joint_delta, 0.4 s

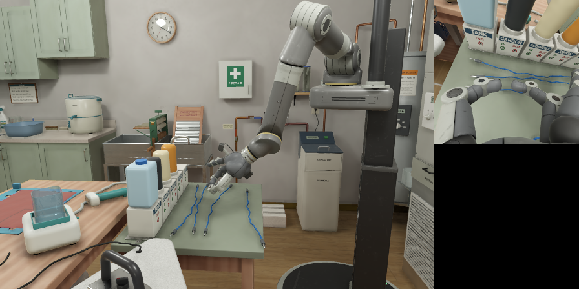R joints -80 70 -20 113 58 -41 107, 469 400 871, 74 15 -65, 33 -93 16, 17, tips 0 -21 158, 30 125 157, 0 19 160, -30 125 157. Torso joints 940. Camera -16 1428 1276, 40 -89 -21, -92 -40 -2

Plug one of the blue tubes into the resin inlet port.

R445587436342792715197501t500500500i500500501m500501501r500500501
